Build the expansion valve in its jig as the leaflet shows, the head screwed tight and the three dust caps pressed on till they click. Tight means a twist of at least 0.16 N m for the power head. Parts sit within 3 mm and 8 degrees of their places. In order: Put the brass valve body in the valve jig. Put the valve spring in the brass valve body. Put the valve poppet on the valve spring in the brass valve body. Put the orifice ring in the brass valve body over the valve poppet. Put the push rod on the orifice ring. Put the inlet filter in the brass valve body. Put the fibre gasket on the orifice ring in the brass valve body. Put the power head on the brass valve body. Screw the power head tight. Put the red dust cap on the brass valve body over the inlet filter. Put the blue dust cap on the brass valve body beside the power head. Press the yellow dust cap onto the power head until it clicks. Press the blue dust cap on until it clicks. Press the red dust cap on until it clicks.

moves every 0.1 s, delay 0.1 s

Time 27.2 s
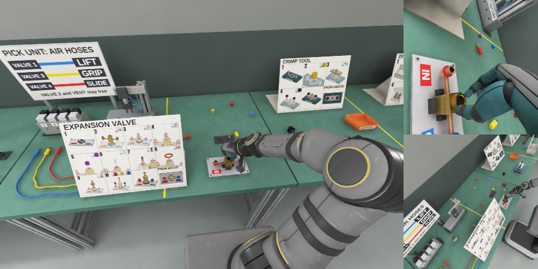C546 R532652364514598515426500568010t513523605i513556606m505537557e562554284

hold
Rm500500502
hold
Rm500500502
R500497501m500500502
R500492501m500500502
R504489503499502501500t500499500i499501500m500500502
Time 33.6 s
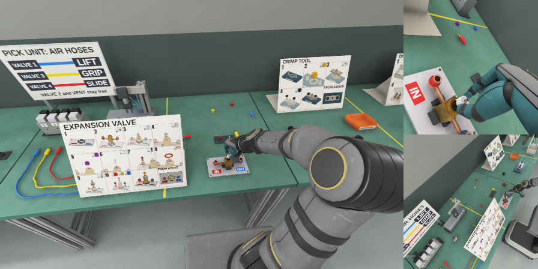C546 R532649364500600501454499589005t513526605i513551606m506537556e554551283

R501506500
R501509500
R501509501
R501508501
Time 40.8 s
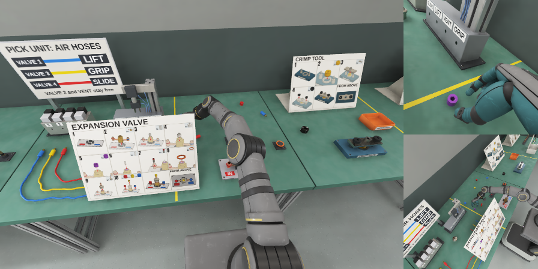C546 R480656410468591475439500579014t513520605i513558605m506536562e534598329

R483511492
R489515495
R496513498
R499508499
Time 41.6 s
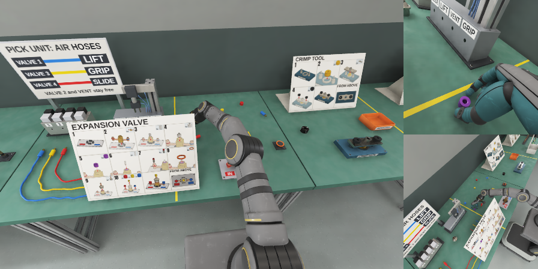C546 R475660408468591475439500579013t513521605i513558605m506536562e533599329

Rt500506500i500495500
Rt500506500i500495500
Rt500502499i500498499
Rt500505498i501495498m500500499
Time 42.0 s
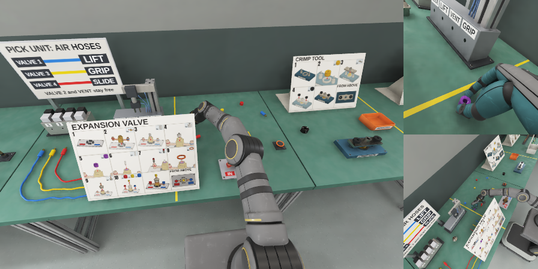C546 R475660408468591475439500579005t513527605i513553606m506537562e533599329

Rm500500497
Rt501507498i501494499
Rm500500497
hold
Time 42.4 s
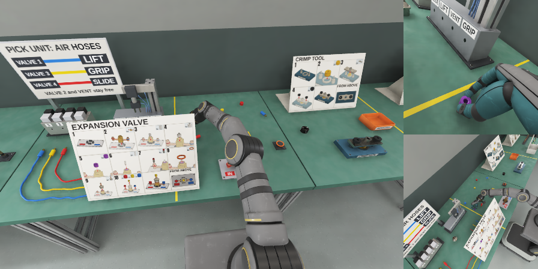C546 R475660408468591475439500579005t513527605i513552605m506537559e533599329

Rm500500498
hold
hold
R500494500
R501486500
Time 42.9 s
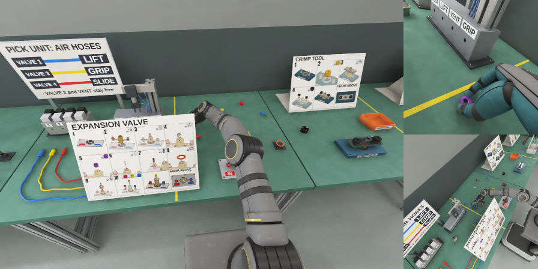C546 R475660408468591475439500579004t513527604i513552606m506537557e533599329

R502477501501501500500
R506469502501502500500t500505499m500500499
R517461500500504500500
R530456495500505500500
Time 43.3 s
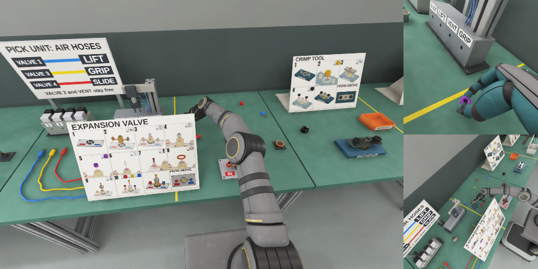C546 R476652409468591476440500580005t513527605i513552606m506537557e534594328

R545459487500507500500m500500501
R554466478500507501500
R560476470500508500500
R561483464499508500500
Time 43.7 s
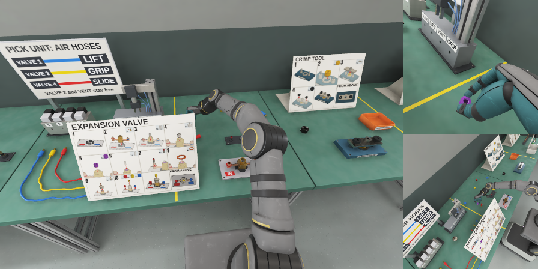C546 R488642405466591478446499584005t513527605i513552606m506537557e541582323

R561489460499508500500
R561493457499507500500
R560497455499507500500t501506498
R558499453499507500500t501507498i501494498m500500499
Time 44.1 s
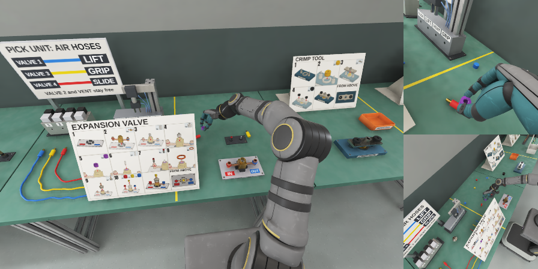C546 R509638392463591482454499589005t513527605i513552606m506537557e555565308

R557501452499508500500
R555502451499508500500
R555504450499507500500
R553505449499507500500
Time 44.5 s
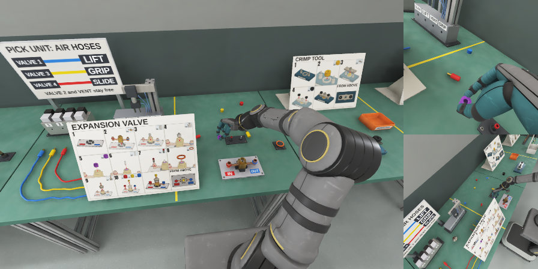C546 R524638379462591485461499592004t513527604i513552605m506537557e559559297

R551507449499507500500
R547509450499507500500
R539512459
R528512469
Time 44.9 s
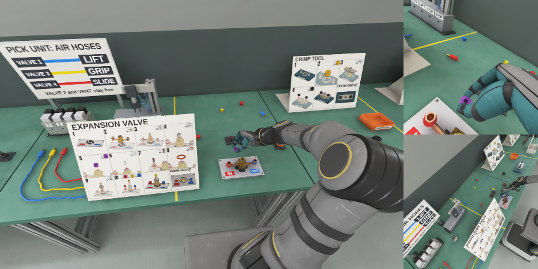C546 R541641362461591487469500595004t513527604i513552605m506537556e559553283

R517510482
R508506491500500500500
R503502497
hold
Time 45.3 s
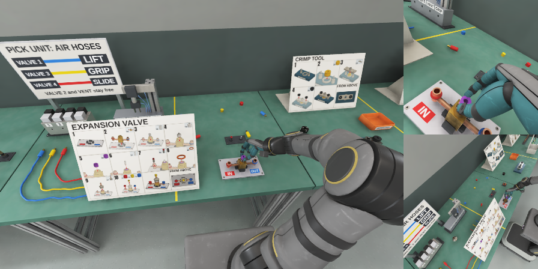C546 R545644358461591488470500595004t513527604i513552605m506537556e559552281

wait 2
R500502501
R500504501
R500507501
R500508501
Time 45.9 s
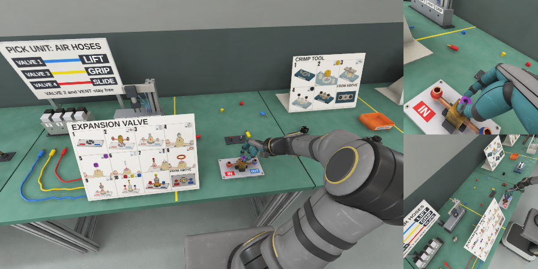C546 R545644358461591488470500595004t513527604i513552605m506537556e560553281

R500507501
R500506501
hold
hold
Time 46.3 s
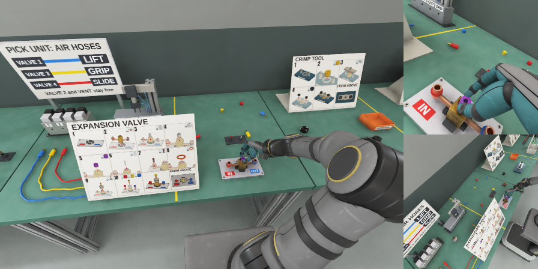C546 R545646358461591488470500595004t513527605i513552605m506537556e562553282

hold
Rt501506499
hold
Rm500500499
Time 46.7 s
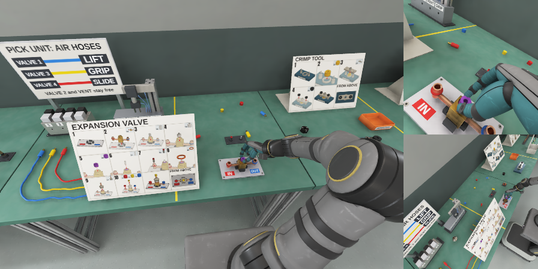C546 R545647358461591488470500595004t513527605i513552605m506537556e562553282

Rt500505499i500495499
Rt500502500i500498500m499500500
Rt500499500i500501500m500500501
Rt500498500i500501500
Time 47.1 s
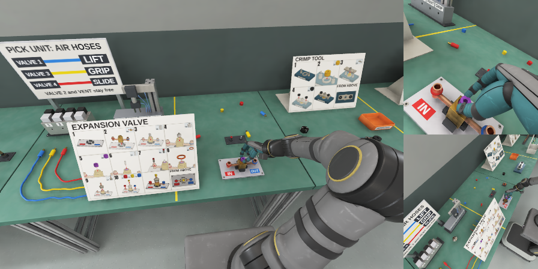C546 R545647358461591488470500595005t514527605i513553606m505537556e562553282

Rt500498500i500502500
R500500500t500497500i500502500
Rt500494500i500505500m500500501
Rt499494499m500499503
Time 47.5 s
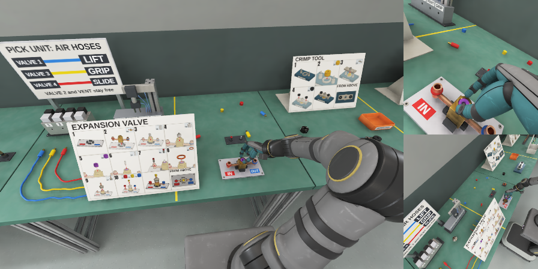C546 R545647358461591488470500595009t514524605i513555606m506537557e562553282

Rt499497499i500502499m500500504
Rm499500504
Rt500501500i500499500
hold
Rm500500501
